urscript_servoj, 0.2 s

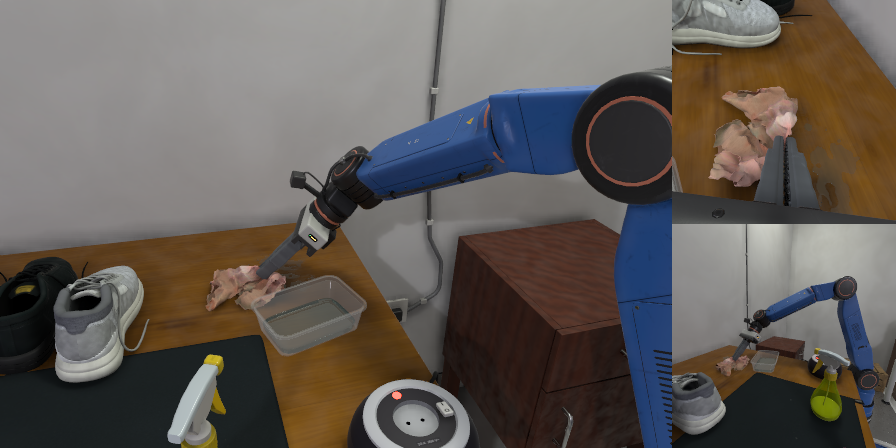R joints 71 19 100 -130 -43 -83, 670 -769 27, 64 -22 -74, -34 -94 -1, 3. Camera 772 84 562, -25 -86 -45, -96 27 1
servoj([1.2313, 0.3257, 1.7470, -2.2690, -0.7586, -1.4444])
rq_move(249)

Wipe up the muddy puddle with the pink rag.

servoj([1.2912, 0.3324, 1.7384, -2.2716, -0.7981, -1.4859])
rq_move(245)
